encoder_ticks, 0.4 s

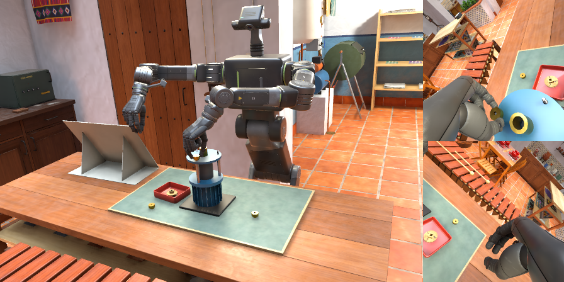R joints 101 62 -94 100 76 -62 33, 534 -308 1115, 0 0 -100, 99 15 0, 11, tips 15 34 124, 24 60 125, 6 60 125, -10 40 66, -21 39 60. L joints 85 16 -78 64 80 -61 1, 614 1 1073, 0 1 -100, -70 72 1, 9, tips 16 -29 124, 16 -63 125, 7 -43 67, -10 -40 59, -21 -39 53. Torso joints 374. Base. Camera 1573 611 1519, -82 -47 -33, -47 88 -7
3194,2756,980,3181,2918,1338,2422,11,15,34,124,24,60,125,6,60,125,-10,40,66,-21,39,60,3018,2225,1165,2772,2955,1352,2064,9,16,-29,124,16,-63,125,7,-43,67,-10,-40,59,-21,-39,53,374,0,0,2048

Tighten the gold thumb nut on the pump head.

3194,2756,979,3180,2917,1339,2423,11,15,34,125,24,60,125,6,59,126,-10,40,66,-21,39,59,3013,2135,1244,2515,3178,1226,1503,0,16,-31,124,17,-61,125,7,-44,66,-10,-41,59,-21,-40,53,375,0,0,2048
